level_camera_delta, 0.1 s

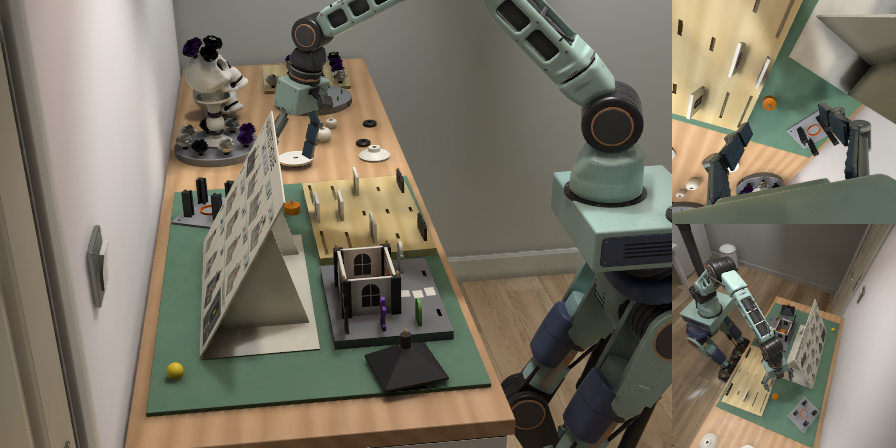R -126 770 1919, -23 97 9, -63 -8 -77, 112. Base. Camera 918, -2 43 90, 100 4 0

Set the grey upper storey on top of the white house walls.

R445509514506485504500 B500500500
